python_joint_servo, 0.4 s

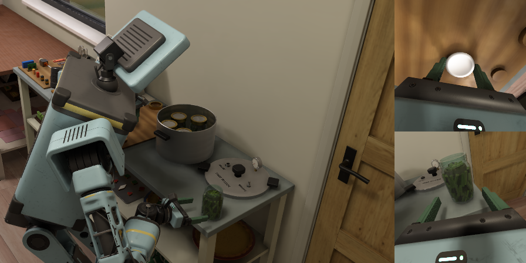R joints 43 44 -78 128 -50 -57 -94, 406 -88 51, 90 37 -20, 38 -93 -2, 98. L joints 133 130 -121 116 71 -82 -60, 170 601 33, 0 1 -100, -77 -63 -1, 64. Torso joints 437. Base. Camera 171 -1315 1082, 15 86 -49, 99 -13 7
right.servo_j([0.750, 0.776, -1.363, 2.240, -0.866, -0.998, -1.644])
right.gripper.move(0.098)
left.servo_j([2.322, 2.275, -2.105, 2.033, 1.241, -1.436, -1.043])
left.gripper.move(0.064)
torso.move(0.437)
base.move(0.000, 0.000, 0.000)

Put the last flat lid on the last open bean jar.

right.servo_j([0.773, 0.751, -1.353, 2.204, -0.839, -0.983, -1.649])
left.servo_j([2.311, 2.254, -2.049, 2.067, 1.274, -1.485, -0.979])
left.gripper.move(0.059)
